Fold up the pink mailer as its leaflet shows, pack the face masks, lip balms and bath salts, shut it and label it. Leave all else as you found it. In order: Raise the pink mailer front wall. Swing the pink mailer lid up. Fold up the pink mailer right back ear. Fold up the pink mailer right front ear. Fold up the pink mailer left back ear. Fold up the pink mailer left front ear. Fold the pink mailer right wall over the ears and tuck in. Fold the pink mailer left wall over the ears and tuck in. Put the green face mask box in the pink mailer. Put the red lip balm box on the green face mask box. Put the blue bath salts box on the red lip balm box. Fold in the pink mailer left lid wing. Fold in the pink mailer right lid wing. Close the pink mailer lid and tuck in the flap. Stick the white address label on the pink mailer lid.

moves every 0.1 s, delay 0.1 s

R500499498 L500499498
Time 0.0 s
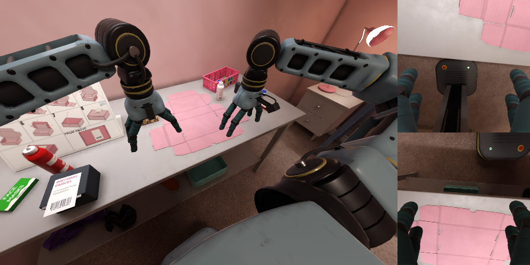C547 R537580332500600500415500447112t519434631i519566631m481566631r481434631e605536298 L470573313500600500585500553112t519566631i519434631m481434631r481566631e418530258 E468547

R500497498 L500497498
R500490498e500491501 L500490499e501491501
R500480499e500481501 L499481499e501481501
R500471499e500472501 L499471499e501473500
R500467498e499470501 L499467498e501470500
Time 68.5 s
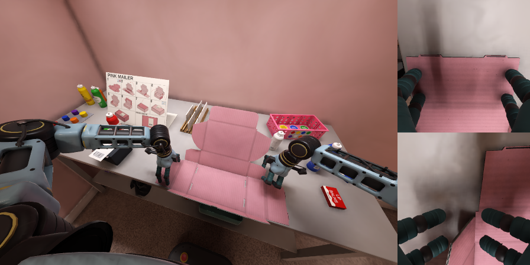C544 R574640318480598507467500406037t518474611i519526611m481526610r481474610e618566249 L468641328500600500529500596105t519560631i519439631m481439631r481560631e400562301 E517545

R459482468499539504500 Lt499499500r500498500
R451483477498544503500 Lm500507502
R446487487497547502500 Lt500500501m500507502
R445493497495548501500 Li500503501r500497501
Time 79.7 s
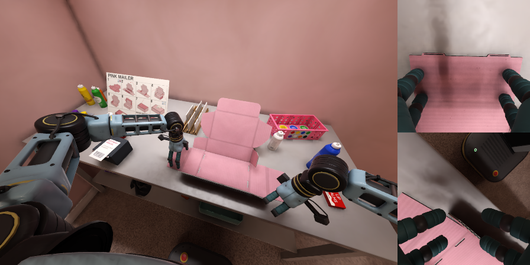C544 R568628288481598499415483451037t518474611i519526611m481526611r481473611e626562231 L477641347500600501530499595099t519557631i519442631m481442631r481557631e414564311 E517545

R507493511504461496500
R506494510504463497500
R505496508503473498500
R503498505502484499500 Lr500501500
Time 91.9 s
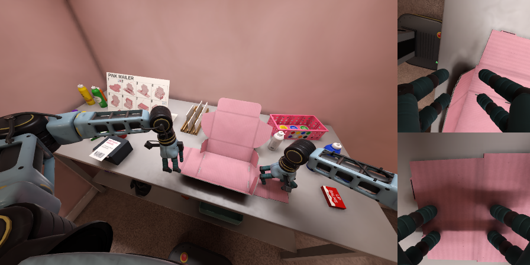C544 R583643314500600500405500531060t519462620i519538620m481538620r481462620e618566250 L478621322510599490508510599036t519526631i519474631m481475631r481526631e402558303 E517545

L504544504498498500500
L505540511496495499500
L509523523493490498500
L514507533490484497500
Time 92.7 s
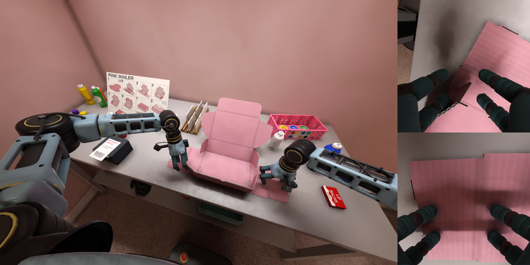C544 R583643314500600500405500531060t519462620i519538620m481538620r481462620e619566250 L484632332516597480486523596036t519526631i519474631m481473631r481526631e410562308 E517545

L538500505490457501500
L539505499491456502500m500502500
L539510495493457506500
L538512492495458510500e526498512
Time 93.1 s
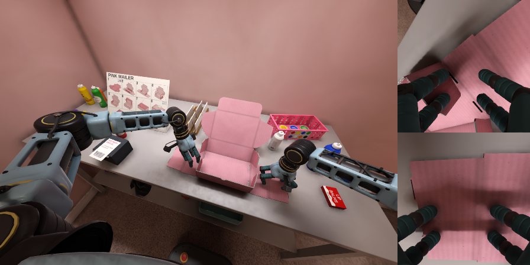C544 R583643314500600500405500531060t519462620i519538620m481538620r481462620e618566250 L495631335525594479447532578036t519526631i519474631m481474631r481526631e416564312 E517545

L536515486500461517500
L533517481504465521500
L525513483505476517500i500499501m500499500
L513508491503486510500
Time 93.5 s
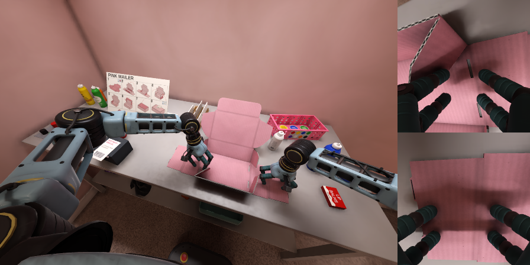C544 R583643314500600500405500531060t519462620i519538620m481538620r481462620e618566250 L506635331519597486416524548035t519526631i519475630m481475631r481526631e426563316 E517545

Ri500500502m500505501 L495499507500494500500
Rr500499501 L479494519497497493500
L466491524497498490500
L458490520498498490500
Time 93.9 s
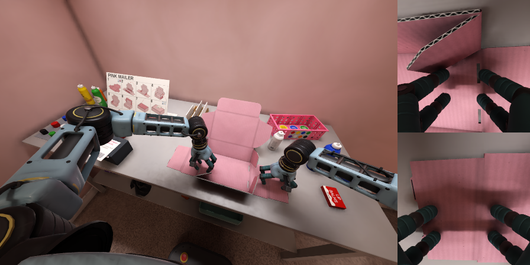C544 R583643314500600500405500531060t519462620i519538620m481538620r481462620e618566250 L507636331515598490409518538036t519526631i519474631m481474631r481526631e428562317 E517545

L454489511501496494500
Rr500498501 L456488504504495499500
L475486508508494508500
L499485516512495516500
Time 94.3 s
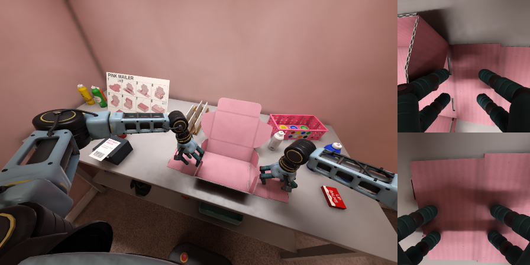C544 R583643314500600500405500531060t519462620i519538620m481538620r481462620e618566250 L494633335523597490410525535036t519526631i519474631m481474631r481526631e413562311 E517545

L520484520516495518500
Ri500500502 L531485518520495515500
L535487508522496507500
L533490500522498501500
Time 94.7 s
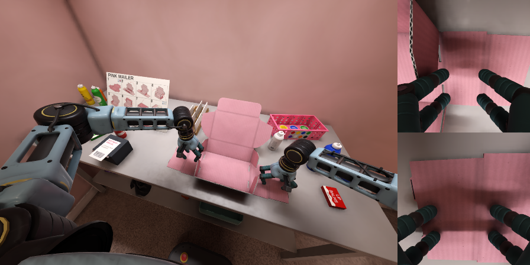C544 R583643314500600500405500531060t519462620i519538620m481539620r481462620e618566250 L494628340508599506405506532036t519526631i519474631m481474631r481526631e419558314 E517545

L525493497517500498500e513493505
L515497497
Rm500503502
L503500500501500499500
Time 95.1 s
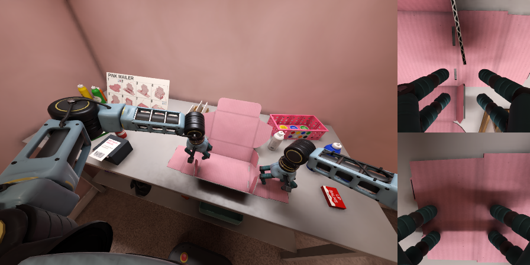C544 R583643314500600500405500531060t519462620i519538620m481539620r481462620e618566250 L502625341507597525405499531036t519526631i519474631m481474631r481526631e425556316 E517545

hold
Rm500503501
R500510500t500509494i500491494m500492494r500509493
R499496500t500513490i500487490m500487490r500512490
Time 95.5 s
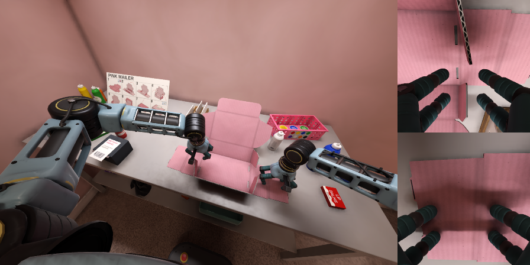C544 R583643314500600500405500530060t519462620i519538620m481539620r481462620e618566250 L503625340508596526405500531036t519526631i519474631m481474631r481526631e425556316 E517545

R495477500t500512490i500487490m500487490r500513490
R485455499t500509494i500490493m500490493r500510494
R472442497502501499500t500502499i500495498m500494498r500505498
R458448494508503498500t500508496i500487493m500486493r500513493e498479507 L499499497
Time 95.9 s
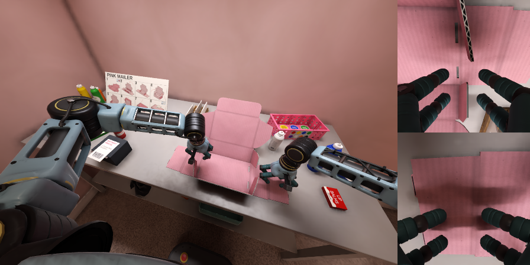C545 R581639313500600500405500531034t519475610i519526611m481526611r481474611e618564248 L502625339508596526405500531036t519526631i519474631m481474631r481526631e424555314 E517545

R448460492514506497500t500503498i500498498m500498498r500502498e498484506 L499501499
R442478488521509496500t500501500i500500499m500500499r500500499 L501505504497500501500
R443494486524510496500i500504502m500504502r500496502 L502509508493500502500
R456510487520508497500t500498501 L503512511490500503500
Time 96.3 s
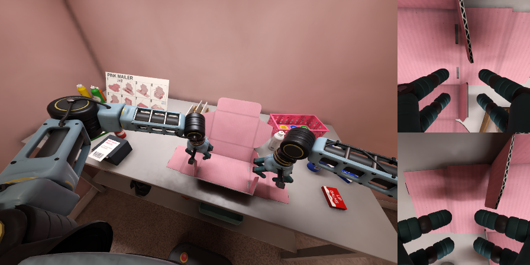C545 R568625312504599512406499535024t519480608i519520608m481520608r481480607e618559250 L503626340508596525405500531036t519526631i519474631m481474631r481526631e425556315 E517545

R472522490513505499500 L503513513489500503500
R486530493 L503514513489500503500
R494532495 L503513513490500503500
R498524496 L502510509493501502500
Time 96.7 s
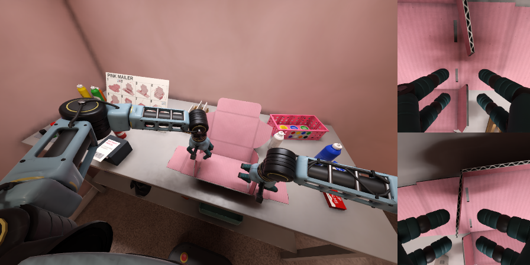C545 R557630309508596528409495541028t519478609i519522609m481522609r481478609e616562253 L504630343505599515405500531036t519526631i519474631m481474631r481526631e429558316 E517545

hold
R499506498 L500502501
hold
hold
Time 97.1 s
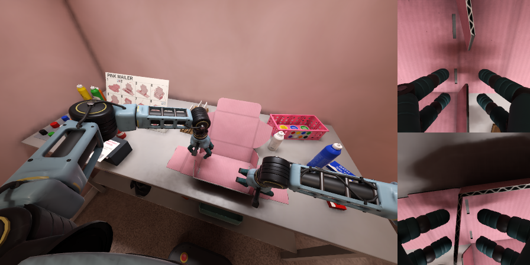C545 R556636308508595529409495542028t519478609i519522609m481522609r481478609e615565253 L504632346503600508405500531036t519526631i519474631m481474631r481526631e432559317 E517545

R500500499
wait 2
R500499498 L499499498
R500499497 L498499497
hold
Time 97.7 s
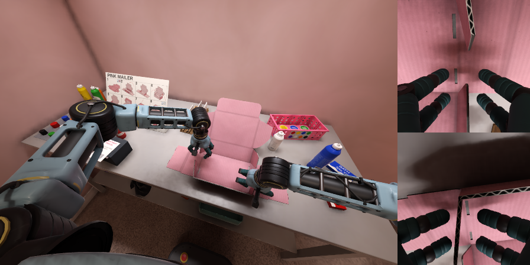C545 R556636308508595529409495542028t519478609i519522609m481522609r481478609e615565253 L504632346503600508405500531036t519526631i519474631m481474631r481526631e432559317 E517545

R500499498
hold
hold
Rt500505500i500495500m500495500r500505500
hold
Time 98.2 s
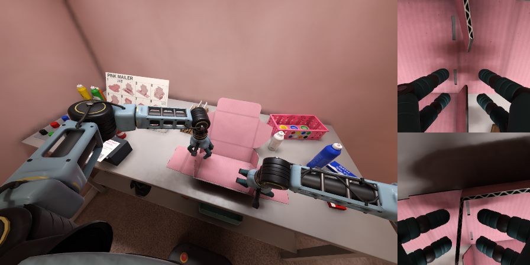C545 R556636308508595529409495542028t519478609i519522609m481522609r481478609e615565253 L504632345503600508405500532036t519526631i519474631m481474631r481526631e432559317 E517545

Rt500505500i500495500m500495500r500505500
Rt500505500i500495500m500495500r500505500
Rt500505500i500495500m500495500r500505500
Rt500505500i500495500m500495500r500505500
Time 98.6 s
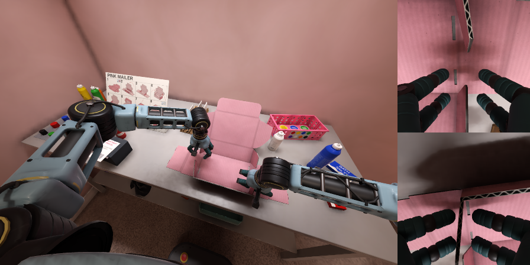C545 R556636308508595529409495542015t519485609i519516609m481516609r481484609e615565253 L504632345503600508405500531036t519526631i519474631m481474631r481526631e432559317 E517545

Rt500505500i500495500m500495500r500505500
Rt500505500i500495500m500495500r500505500
Rt500505500i500495500m500495500r500505500
Rt500505500i500495500m500495500r500505500
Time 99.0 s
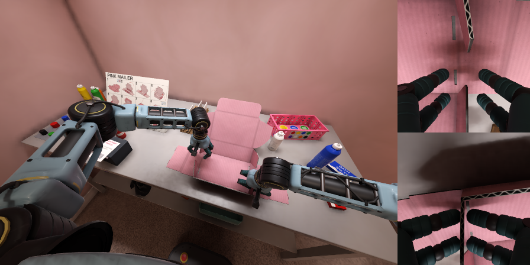C545 R556636308508595529409495542003t519491609i519510609m481510609r481490609e615565253 L504632345503600508405500531036t519526631i519474631m481474631r481526631e431559317 E517545

Rt500503500i500497500m500495500r500505500
Rt500501498i500498498m500498498r500502498
Rt500504496i500494495m500494495r500506495
Rt500506494i500490491m500491491r500509491
Ri500490492m500490492r500510492
hold
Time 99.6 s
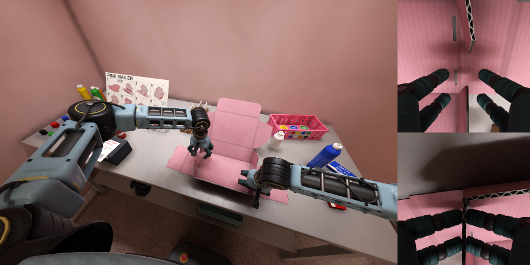C545 R556636308508595529409495542000t519493608i519508608m481507608r481493608e615565253 L504632345503600508405500531036t519526631i519474631m481474631r481526631e432559317 E517545

hold
Lm500503500r500498501
Lm500506499r500494499
hold
Lm500506499r500494499
Lm500506499r500494499
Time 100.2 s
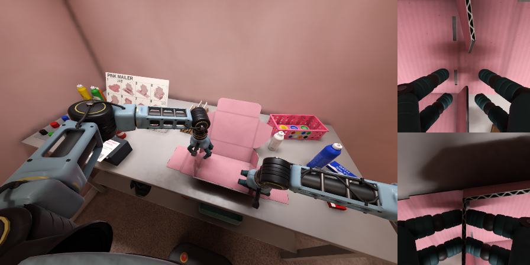C545 R556636308508595529409495542000t519494608i519507608m481507608r481493608e615565253 L504632345503600508405500531036t519526631i519474631m481478631r481522630e432559317 E517545

Lm500506499r500495499
Lm500506498r500495498
Lm500505498r500495498
Lm500505498r500495498
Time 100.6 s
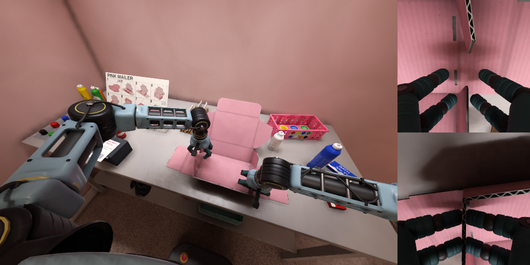C545 R556636308508595529409495542000t519494608i519507608m481507608r481493608e615565253 L504632345503600508405500531036t519526631i519474631m481484630r481516629e432559317 E517545

Lm500505498r500495498
Lm500505498r500495498
Lm500505498r500495498
Lm500505498r500495498
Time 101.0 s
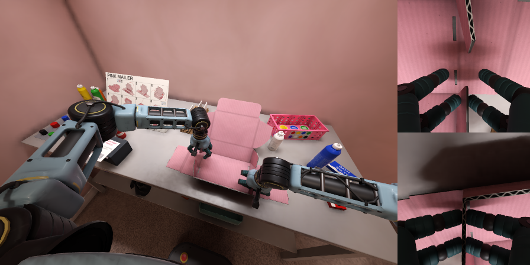C545 R556636308508595529409495542000t519494608i519507608m481507608r481493608e615565253 L504632345503600508405500531036t519526631i519474631m481490627r481511627e432559317 E517545

Lm500505498r500495498
Lm500513493r500487493
Lm500513493
hold
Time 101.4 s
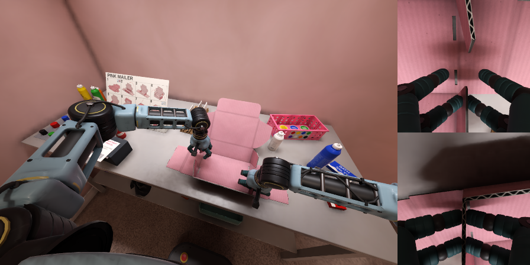C545 R556636308508595529409495542000t519494608i519507608m481507608r481493608e615565253 L504632345503600508405500531036t519526631i519474631m481493626r481508626e432559317 E517545

hold
R502502504495501501500 L498503494500499500500m500509495r500491495
R504505508490501502500 L496507489
R504508512486501503500 L496511486
R503509513484499503500 L496514485
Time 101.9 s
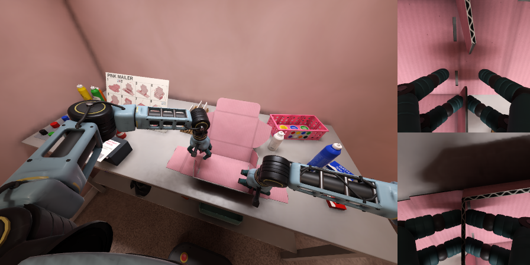C545 R557637309507597525409496542000t519494608i519507608m481507608r481493608e615565254 L504633344503600508405500531036t519526631i519474631m481493626r481508626e431560317 E517545

R502512512484497503500e487500517 L498516485
R502513511484496503500e486502517 L499517487m500507497r500492496
R501511508t500505499i500492496 L499513491
R501508505494499501500
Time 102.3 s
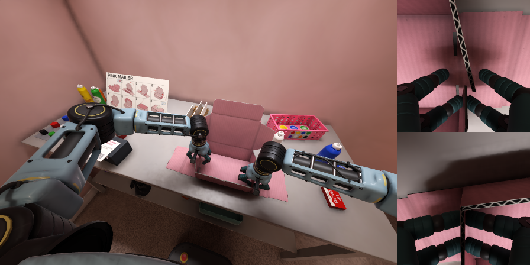C544 R558639312503600508409500541000t519494606i519506606m481507608r481493608e611565259 L503637340503600509405500531036t519526631i519474631m481493626r481508626e430561317 E517545

hold
R501504501500500500500i500493498m500490491r500509491
hold
L500500499
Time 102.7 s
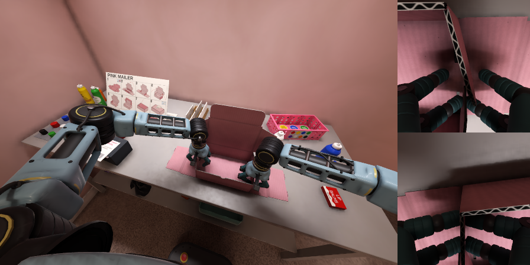C544 R558640313502600501408501540000t519493607i519506606m481507609r481493609e610565261 L503639339503600509405500531036t519526631i519474631m481493626r481508626e430562317 E517545

hold
Lt500493501i500506500
Lt500492501i500509498
Ri500494499m500490490r500510490 Lt500489499i500509498
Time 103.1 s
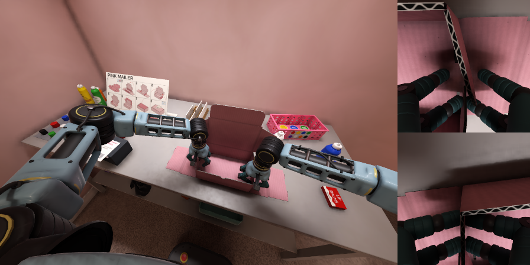C544 R558640313501600501408501539000t519493607i519506606m481507609r481493609e610565261 L503639339503600508405500531031t519523631i519476631m481493626r481508626e430562317 E517545

Lt500488497i500509498
Lt500488496i500509497
Lt500489497i500508497
Lt500490497i500508497
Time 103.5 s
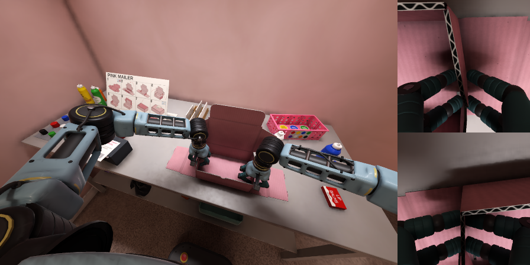C544 R558640313501600501408501539000t519494607i519507606m481507609r481493609e610565261 L503639339503600508405500531006t519509628i519487629m481493626r481508626e430562317 E517545

Lt500491497i500508497
hold
Rt500504499i500494500m500490489 Lt500490496
Lt500490496
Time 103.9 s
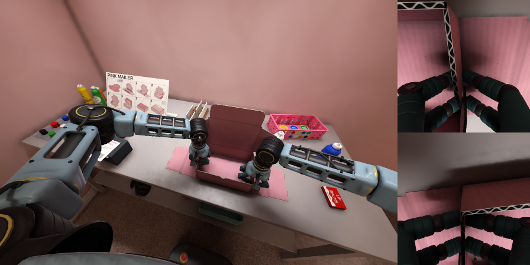C544 R558640313501600501408501539000t519494607i519507606m481507609r481493609e610565261 L503639339503600508405500531000t519504627i519489628m481493626r481508626e430562317 E517545

Lt500489495
Lt500488493
Lt500487491i500508497
Lt500487491m500507497
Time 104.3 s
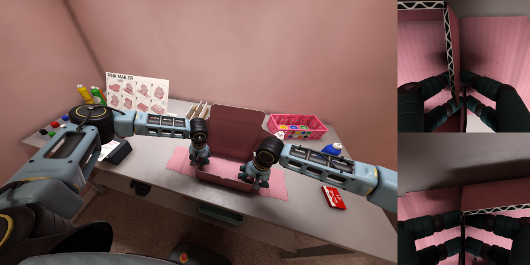C544 R558640313501600501408501539000t519494607i519507607m481507608r481493608e610566261 L503639339503600508405500531000t519501627i519487628m481493626r481508626e430562317 E517545

hold
hold
Rt500504500i500495499m500489489r500510489 L500501500
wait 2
R500500500500500500500
hold
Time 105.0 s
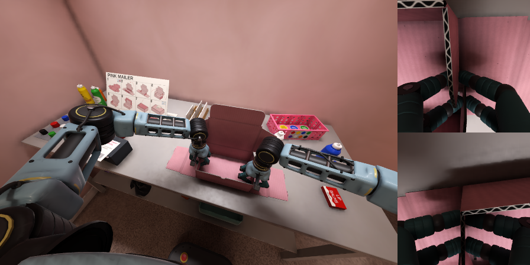C544 R558640313501600501408501539000t519493607i519507607m481507608r481493608e610566261 L503639339503600508405500531000t519499626i519485629m481493626r481508626e430562317 E517545

hold
hold
R500500499500500500500
L500501500
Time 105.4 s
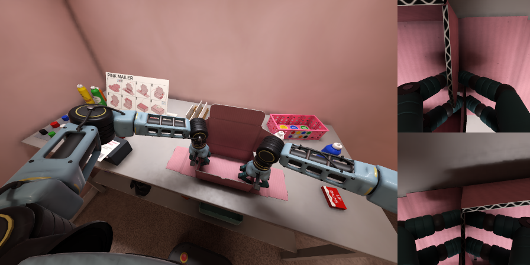C544 R558640313501600500408501539000t519493608i519507607m481507608r481493608e610565261 L503639339503600508405500531000t519499625i519485629m481493626r481508626e430562316 E517545

hold
R500500500
R500500499500500500500
hold
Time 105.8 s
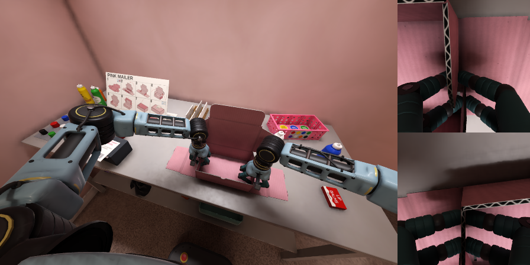C544 R558640313500600499408500539000t519493608i519507608m481507608r481493608e610565260 L503639339503600508405500531000t519498625i519485629m481493626r481508626e430562316 E517545

hold
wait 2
Rt500502499i500497499m500494494r500506494 L502503499499499500500
Rt500501500i500499500m500499500r500501500 L503505499499498501500
Rt500498500i500502500m500502500r500498500 L505507498498498501500
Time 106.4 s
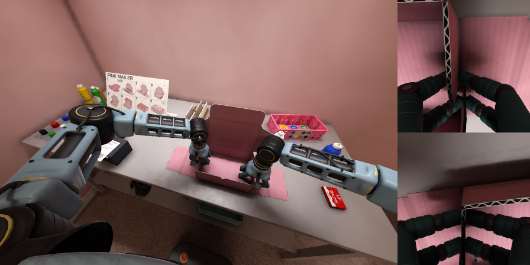C544 R558639313500600498408500539000t519493608i519507608m481507608r481493608e610566260 L503639339503600508405500531000t519498625i519484629m481493626r481508626e430562316 E517545

Rt500496500i500504500m500504500r500496500 L506508498497498501500
Rt500490500i500509500m500509499r500491499 L507509498496498501500
Rt500482501i500520502m500519501r500481501 L507509498496499501500
R500499500t500484502i500516502m500516502r500484502 L506509498496499501500
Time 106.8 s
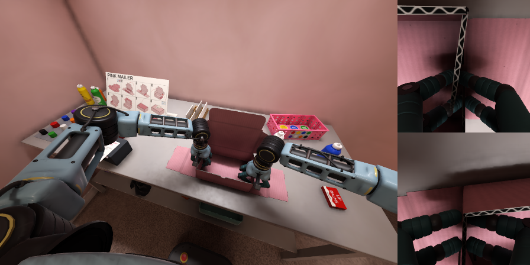C544 R558640313500600499408500539006t519489609i519511608m481511608r481489608e610566260 L504640338502600505404501529000t518498625i519484629m481493626r481507625e432563317 E517545

R500497500501500499500i500510502r500490502 L504511498497500501500t501495498
R501484501503500498500t500497501m500504501 L503511499t501493498
R504470501504500498500
R508456502503500500500 Lt501491497i500506499
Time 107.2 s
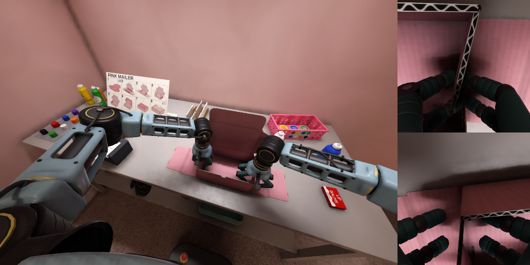C544 R558639313501600500408501539036t519474611i519526611m481526610r481474610e610565261 L506641339502600502404501528000t518499626i519485628m481494626r481508625e435564318 E517545

R516452502501498503500 L502511499499500501500t501490495
R536465503500493508500 L502511499498500502500t501489493r500495498
R556484504500488514500 L502511499496500502500
R571504503501483519500e528503454 L502511499495500502500
